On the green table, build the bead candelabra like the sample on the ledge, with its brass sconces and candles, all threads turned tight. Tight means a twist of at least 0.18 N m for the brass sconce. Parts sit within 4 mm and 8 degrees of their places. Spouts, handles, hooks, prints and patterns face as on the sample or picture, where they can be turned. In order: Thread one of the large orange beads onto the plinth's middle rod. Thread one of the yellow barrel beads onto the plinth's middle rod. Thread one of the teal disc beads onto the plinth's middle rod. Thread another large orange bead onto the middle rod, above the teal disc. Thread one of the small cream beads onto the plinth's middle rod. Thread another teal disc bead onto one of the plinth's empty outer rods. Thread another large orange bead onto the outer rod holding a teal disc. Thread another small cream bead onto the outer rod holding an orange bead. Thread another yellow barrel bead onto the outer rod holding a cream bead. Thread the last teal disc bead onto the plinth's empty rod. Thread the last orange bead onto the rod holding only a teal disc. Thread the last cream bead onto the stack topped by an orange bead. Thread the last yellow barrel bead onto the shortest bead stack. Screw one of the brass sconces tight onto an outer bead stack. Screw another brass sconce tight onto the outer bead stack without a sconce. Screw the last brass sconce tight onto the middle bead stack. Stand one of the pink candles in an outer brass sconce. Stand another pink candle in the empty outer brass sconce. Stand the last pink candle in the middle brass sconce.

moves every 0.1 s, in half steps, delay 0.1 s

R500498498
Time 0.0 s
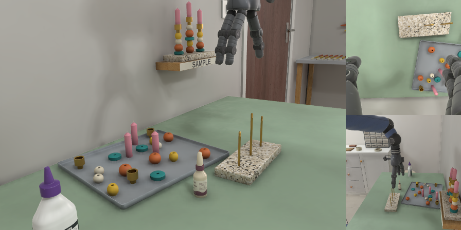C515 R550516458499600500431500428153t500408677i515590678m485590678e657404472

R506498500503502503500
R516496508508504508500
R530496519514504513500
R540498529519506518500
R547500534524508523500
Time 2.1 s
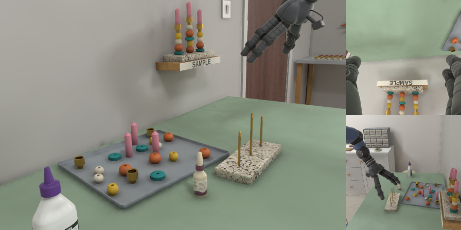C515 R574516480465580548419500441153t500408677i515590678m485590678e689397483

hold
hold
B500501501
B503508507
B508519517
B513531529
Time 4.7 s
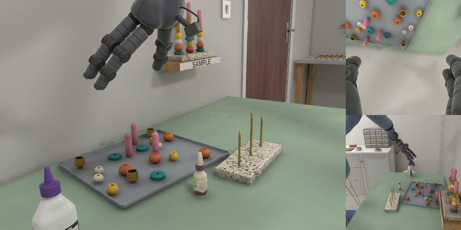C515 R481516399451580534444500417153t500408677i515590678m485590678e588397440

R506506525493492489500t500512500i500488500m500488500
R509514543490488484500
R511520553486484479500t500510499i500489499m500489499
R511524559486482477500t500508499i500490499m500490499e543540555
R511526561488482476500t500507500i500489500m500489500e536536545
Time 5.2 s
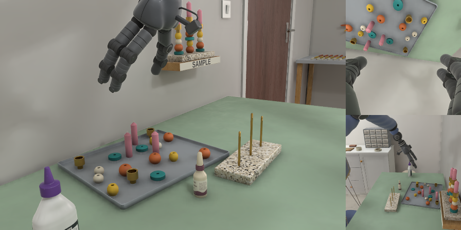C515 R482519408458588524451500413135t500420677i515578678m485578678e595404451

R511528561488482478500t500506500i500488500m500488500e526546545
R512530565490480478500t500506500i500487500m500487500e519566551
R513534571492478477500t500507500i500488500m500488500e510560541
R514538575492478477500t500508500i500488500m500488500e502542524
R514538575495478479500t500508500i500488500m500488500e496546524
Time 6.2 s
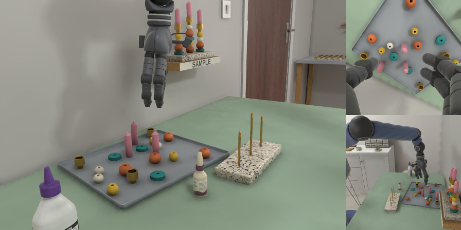C515 R491543449493600500492499400074t500445677i515541678m485541678e600428468

R513550569502480491500t500512500i500490500m500490500e486526503
R515552568501480496500t500512500i500495500m500495500e494552518
R516558564501480496500t500512500i500497500m500497500e497558521
R514560556501482498500t500512500
R509554537502488500500t500503499i500496499m500496499
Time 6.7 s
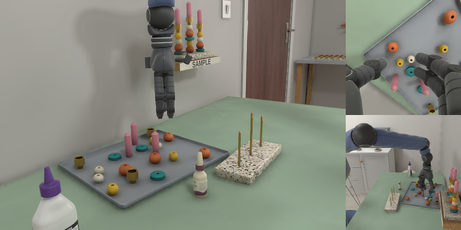C515 R494556466500600499509499400049t500460677i515531678m485531678e599436470

R505542519502494501500t500511497i500489498m500489498e497540511
R504522507t500502500i500499500m500499500e496534509
R502504501t500512498i500494499m500494499e497514503
Rt500499501i500506501m500506501e496508501
hold
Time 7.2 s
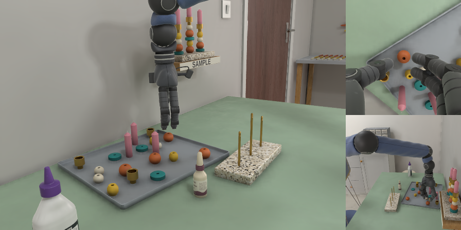C515 R495566473500600500515500401030t500473675i515525677m485525677e599443473

Ri500505501m500505501
Rt500498501
hold
hold
R499496496
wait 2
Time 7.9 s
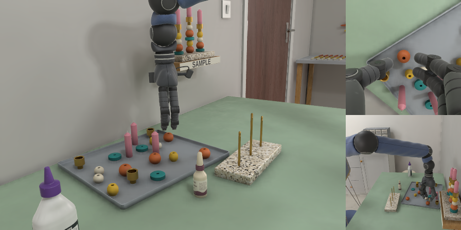C515 R495566472500600500515500401038t500469677i515529678m485529678e599443473

hold
R502516500
R502536501
R502544501e487540505
R502538500e494548510
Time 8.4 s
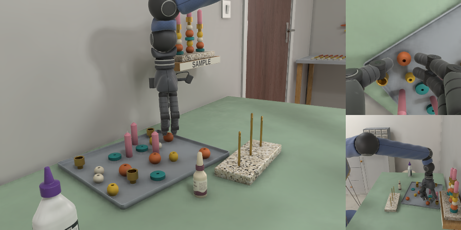C515 R495571473500600500515500401038t500469677i515529678m485529678e598445473

R501528498e496538507
R501514498e495524503
R501502498
R501498498
hold
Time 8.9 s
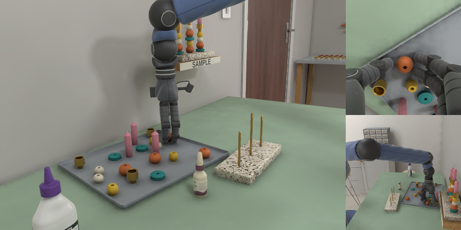C515 R495577473500600500515500401038t500469677i515529678m485529678e598452475

hold
Rt500504500i500496500m500496500
Rt500505500i500495500m500495500
Rt500505500
Rt500505500i500495500m500495500
Rt500505500i500495500m500495500
Rt500505500i500495500m500495500
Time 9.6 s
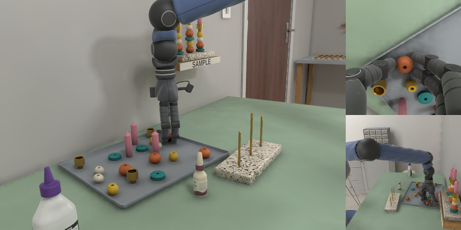C515 R495577473500600500515500401027t500475677i515524678m485524678e598452475

Rt500501500i500499500m500499500
Rt500504498i500498499m500498499
hold
R501488498t500506498i500496499m500496499
R501476496t500505499
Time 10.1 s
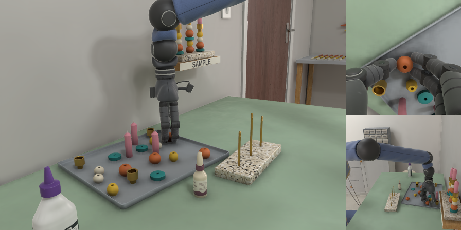C515 R495577473500600500515500401024t500477676i515523678m485523678e598452475

R508450490500498500500
R518426483500496500500
R538416470502492500500
R553420458500490498500e545460507
R563424447500488498500e551462508
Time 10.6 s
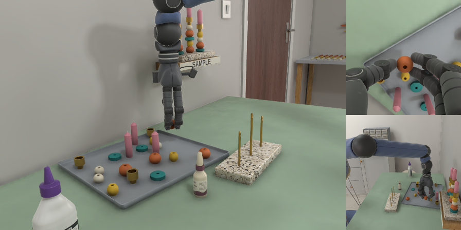C515 R500563469499600500519501402023t500477677i515523678m485522678e605445476

R568432442500486498500e556468509
R571442439500484498500
R575446438500484498500
R575450436498484499500
R579452435497484497500e556486509
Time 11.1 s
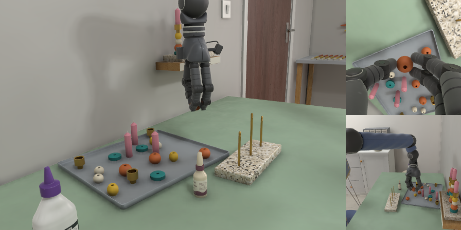C515 R518546454499600501531501405023t500477677i515523678m485522678e621437479

R579456435499484496500e551484506
R578460433500484498500e550486504
R580466431498484499500
R577472436497484497500
R563486447499486496500e533486500
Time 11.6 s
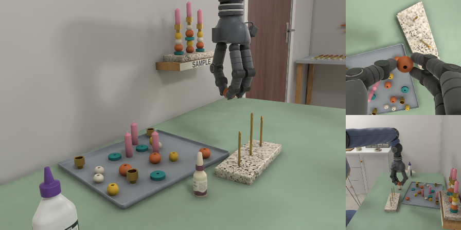C515 R539536437499600501545501411023t500477677i515523678m485522678e637433480

R544498460499490496500e521472493
R523500476e511482495
R508500492498498499500e508500500
hold
hold
